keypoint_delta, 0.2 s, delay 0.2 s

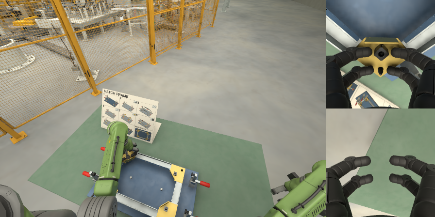R 528 689 148, 0 100 0, -98 0 -20, 29, tips 18 -23 131, 18 22 130, -18 23 130, -18 -22 130. L -210 753 368, 0 100 0, -90 0 -44, 29, tips 19 23 130, 18 -21 130, -18 -19 129, -18 19 129. Base. Camera 1679, 0 70 71, 100 0 0

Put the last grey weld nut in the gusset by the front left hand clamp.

R500500500496500499504500501t500500500i500501500m500499500r500500500 L500491501497501497504501503t500499500i500500500m500498501r500503501 B500500500
